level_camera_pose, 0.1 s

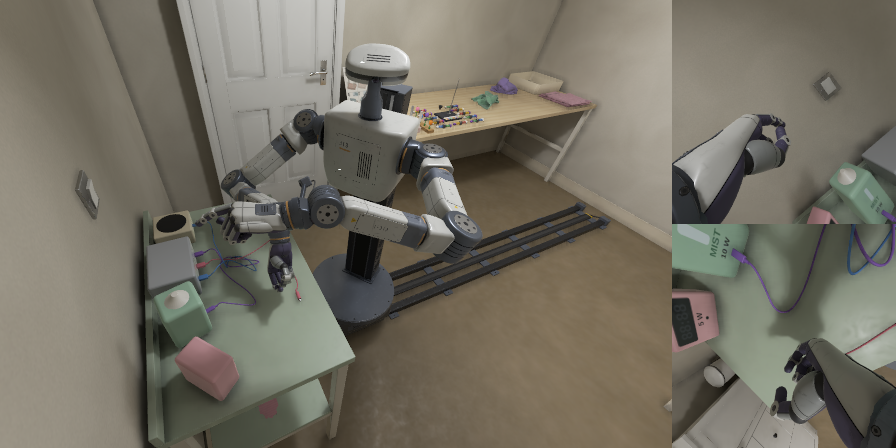R -109 736 540, 41 27 -87, -33 94 13, 13, tips 17 27 106, 17 67 108, 6 43 74, -10 40 66, -21 39 60. L -204 467 465, -63 77 -11, 76 64 13, 0, tips 33 -78 95, 29 -109 121, 5 -40 63, -10 -37 59, -22 -37 54. Base. Camera 1598, 3 66 75, 100 -5 0
R473684385541527413467594513013t500500500i500500500m500500500r500500500l500500500 L449617366437577489576564513000t500500500i500500500m500500500r500500500l500500500 B500500500

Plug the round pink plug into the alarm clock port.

R474686387544534417453587511015t500498500i500498500m499500500r499500500l500501500 L449617366437577488576564513000
